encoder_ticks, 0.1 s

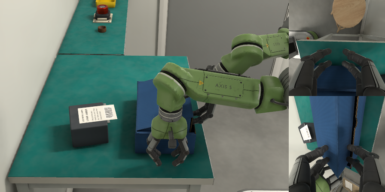R joints -42 -29 73 59 129 91 15, 500 52 116, 58 1 -81, -81 0 -58, 46, tips 18 -29 146, 18 34 146, -18 33 146, -18 -29 146. L joints -3 3 52 42 41 -120 -136, 557 171 45, 0 0 -100, 100 0 0, 28, tips 19 22 147, 18 -22 147, -18 -22 147, -18 22 147. Torso joints 739. Base. Camera 637 880 749, -1 -82 -57, -100 0 2
1568,1722,2880,2722,3519,3086,2219,46,18,-29,146,18,34,146,-18,33,146,-18,-29,146,2012,2088,2643,2523,2516,680,506,28,19,22,147,18,-22,147,-18,-22,147,-18,22,147,739,0,0,2048

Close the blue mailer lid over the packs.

1606,1785,2914,2643,3555,3205,2114,48,18,-30,146,18,35,146,-18,33,145,-18,-30,146,2012,2089,2642,2522,2516,681,506,28,19,22,147,18,-22,147,-18,-22,147,-18,22,147,739,0,0,2048
